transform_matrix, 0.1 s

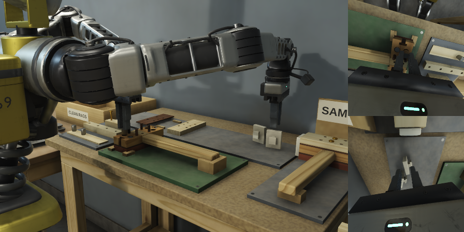R 599 -311 949, 0 0 -100, -98 -21 0, 25. L 303 16 946, 0 0 -100, 0 100 0, 14. Base. Camera -303 -725 1220, 72 65 -26, 67 -75 -1
right matrix: 0.215 -0.977 0.002 0.599 -0.977 -0.215 -0.003 -0.311 0.003 -0.001 -1.000 0.949; gripper: 0.025
left matrix: -1.000 -0.002 -0.003 0.303 -0.002 1.000 -0.002 0.016 0.003 -0.002 -1.000 0.946; gripper: 0.014
base: 0.000 0.000 0.000

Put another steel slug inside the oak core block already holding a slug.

left matrix: -1.000 -0.002 0.000 0.303 -0.002 1.000 -0.002 0.016 0.000 -0.002 -1.000 0.939; gripper: 0.000
